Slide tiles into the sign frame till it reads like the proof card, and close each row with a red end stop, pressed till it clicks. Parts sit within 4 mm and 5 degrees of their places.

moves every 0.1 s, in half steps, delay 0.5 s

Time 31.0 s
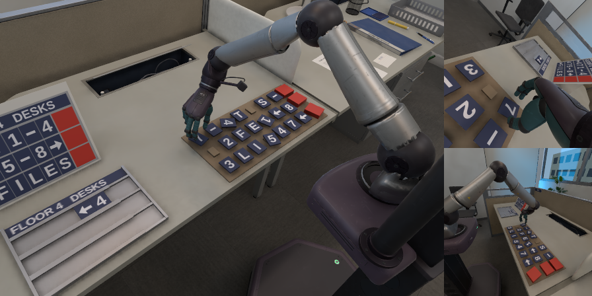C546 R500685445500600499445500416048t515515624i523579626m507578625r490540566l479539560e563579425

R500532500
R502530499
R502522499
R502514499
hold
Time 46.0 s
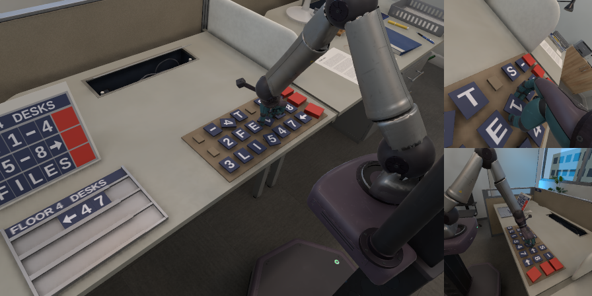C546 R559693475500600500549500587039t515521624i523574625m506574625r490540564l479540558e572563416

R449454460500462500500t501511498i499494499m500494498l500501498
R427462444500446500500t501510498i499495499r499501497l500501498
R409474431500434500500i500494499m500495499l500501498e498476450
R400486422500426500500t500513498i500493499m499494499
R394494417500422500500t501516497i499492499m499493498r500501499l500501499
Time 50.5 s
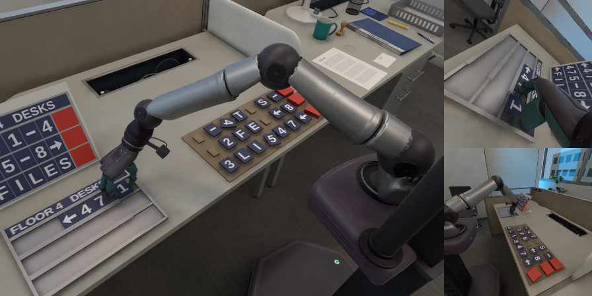C546 R448694390500600500425500433040t515519624i523574625m507574626r490543556l478542551e540595404

Rt499500500i499500500m500499500
Rt500498500i500502500m500502500
Rt500496500i500504500m500504500
Rm500504500
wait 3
Rt500498500
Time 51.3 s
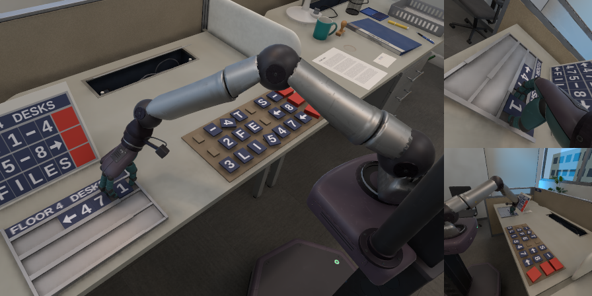C546 R447694390500600500425500433042t515518624i523575625m507575625r490543556l478542551e540595404

R503496497
hold
hold
Rt500498500
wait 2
R494496496496500506500
R485496488489498512500
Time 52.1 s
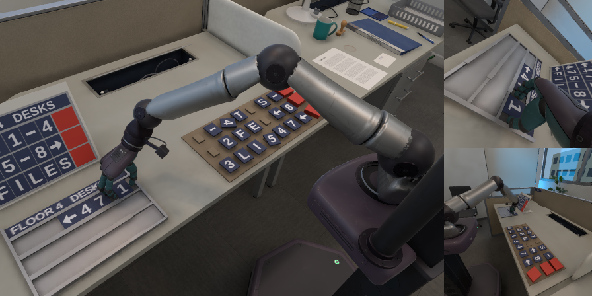C546 R447694390500600500425500433048t515515624i523578625m507578625r490543556l478542551e540595404

R472494478486498515500r500499502l500499501
R463494466486498515500t500501500l500498502
R454494458491500511500
R453496453r500500502l501500502
R459496459r500500502l501500501
R470498468
R486498484
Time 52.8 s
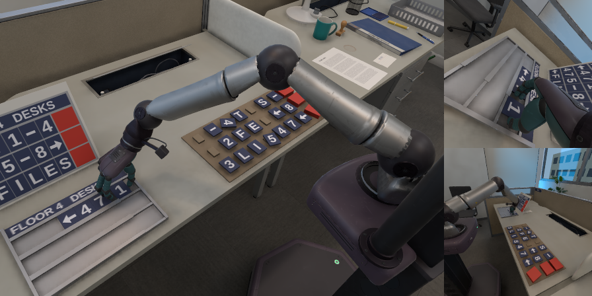C546 R445693388495600495426493433049t515514624i523578625m507578625r490543556l478542551e540597406

Rt500501500
R499498498
hold
hold
hold
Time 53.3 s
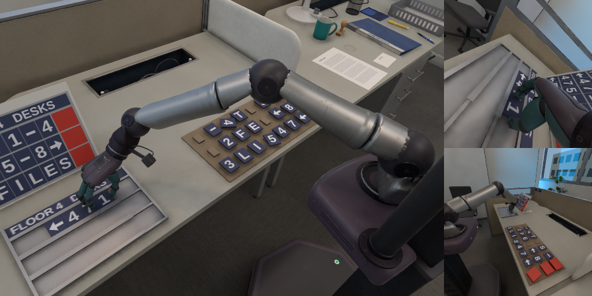C546 R435693380491599491427487433049t515514624i523578625m507578625r490542559l479540554e537604402

hold
R505486503
R511474507
R524454521l500500501
R540442537503500497500r500500502l500499503
R560446560504500494500r500500503l500499504
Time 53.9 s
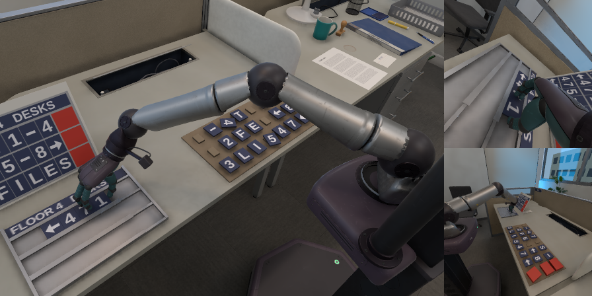C546 R434693379490599491427487433049t515515624i523578625m507578625r490542560l479540554e536605401

R578456575506498492500r500500503l500499504e544428532
R592474592508498491500l501499502
R598486598508498491500r500500502l501500502
R601494599508500491500
R601498599508500491500r500500502
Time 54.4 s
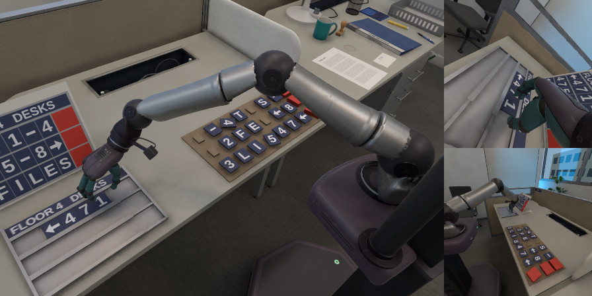C546 R438686383491599492427488433048t515515624i523578625m507578625r490542561l478540555e539599403

R601498599506498492500r500499501
R603498600504498494500r500499501
R604498602r500499501e558472546
R604498602
R601498601
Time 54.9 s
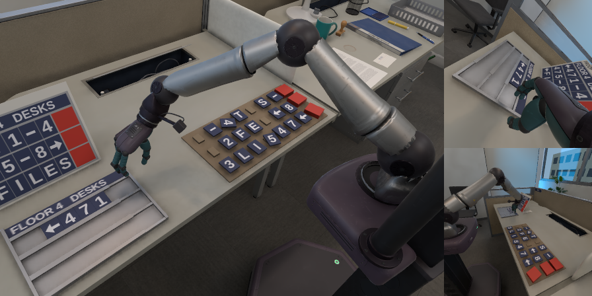C546 R457682403497600497426496432048t515515624i523578625m507578625r490542564l479539559e549584412

R601498601
R601498601
R603500600499498498500
R600500597
R594500591
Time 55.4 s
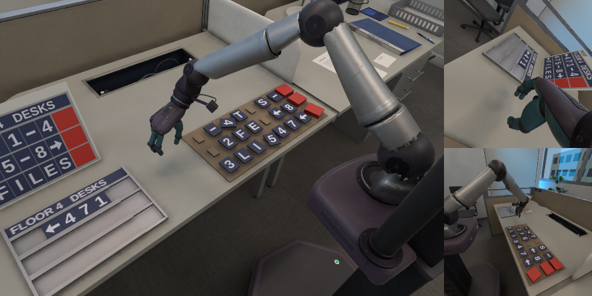C546 R479682425499600500427499432048t515515624i523578625m507578625r490540566l479539559e562577422

R579502579e537502528
R563506563
R544512542
R530516526
R517518513
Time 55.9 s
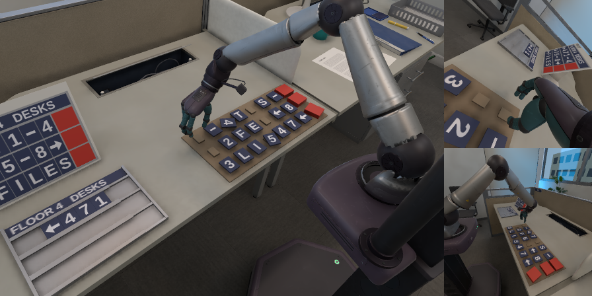C546 R500682446500600500427500431048t515515624i523578625m507578625r490540566l479539559e575575433

R508516506
hold
hold
hold
hold
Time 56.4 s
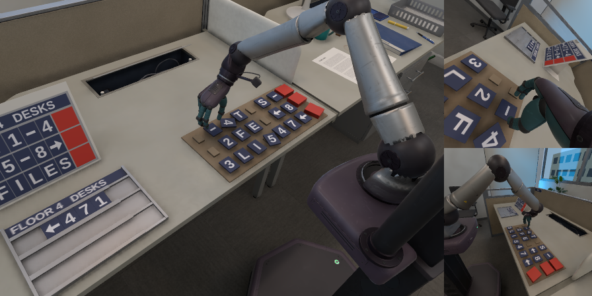C546 R511684457500600499427500431048t515515624i523578625m507578625r490540566l479539559e582576438

R502512499
R501524502
R501532502
R500530500
R501522497
R501516497
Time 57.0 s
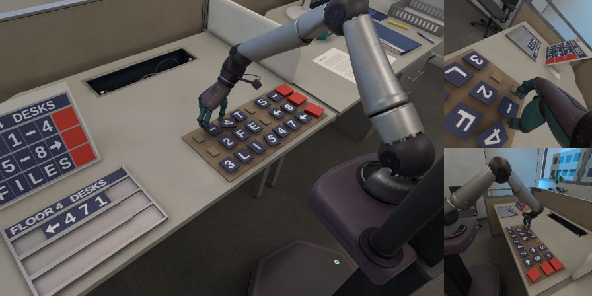C546 R511686458500600500427500431048t515515624i523578625m507578625r490540566l479539559e582577439

hold
hold
hold
hold
Rt500505500i500495500m499495500
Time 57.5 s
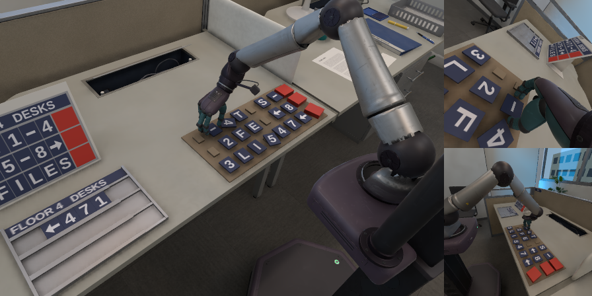C546 R511692458500600499427500431048t515515624i523578625m507578625r490540566l479539559e580581441

R504498501
Rt500505500m500495500
Rt500506499m500497499
Rt501521496i499491498m500491497r500500498l500500498
Rt503533490i499485496m499485494r500500497
Rt503531491m499485495l501500497
Rt502529492i499485497r500500497
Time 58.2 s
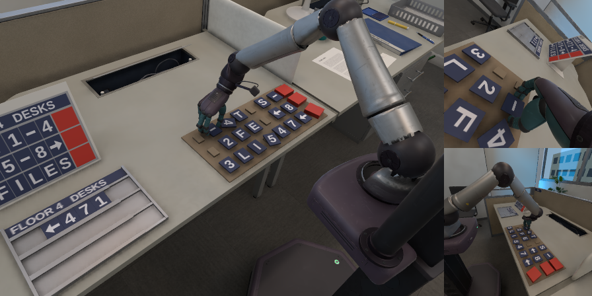C546 R511693458500600500427500431042t515518624i523575625m506575625r490540566l479539559e580582441

R502492499t502525493i499487497m500487496r500500497l501501497
R502482499t502522495i499489498m500489497
R495468491t501517496i499491499m500491498r500500497l500500498
R479456475t501514497i499493499m500493498l500500498
R457454453t501512498i499494499m500494499r500501497l500500498
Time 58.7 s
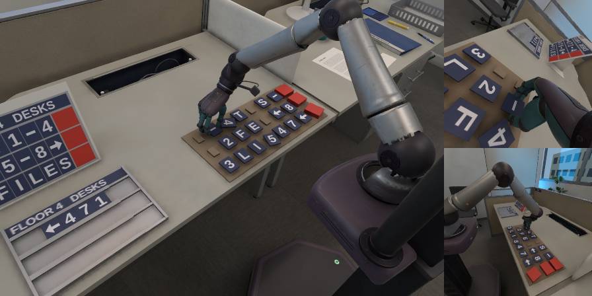C546 R511693458500600500427500431038t515520624i524573625m506574625r490540563l479539557e580582441

R437460432t501510498i499495499l500501498
R421472417i499494499e456484458
R412484407500502500500t501512498r499501498l500501499e447494456
R408492402t501514498i500493499m500493498l500501499e441502456
R406496401t501517497i500492499m500492498r499501499e441508456
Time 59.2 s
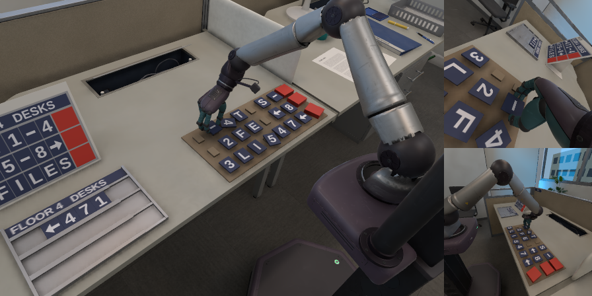C546 R510689457500600500427500431039t515520624i524574625m506574625r490540559l479540554e581579439

R406498401r500502499e439512455
R406498401e438516453
R408498400t501515497e439518451
R408498400t501514497i499493498m499493498e439522449
R408498400t501513498i499494499e437526445
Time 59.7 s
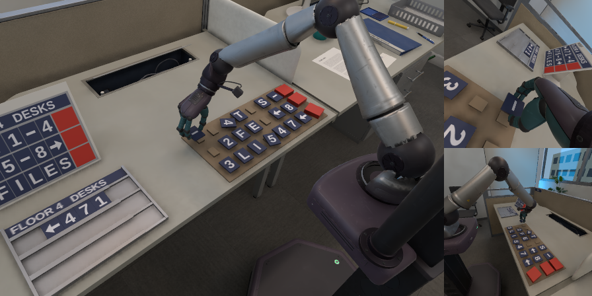C546 R493683440501600500427500432040t515519624i523574625m506574625r490542556l479541552e572576431

R408498400501502502500t501512498e438530441
R409498404t501513498i499493499
R412498407t501514497
R421502417
R437510431
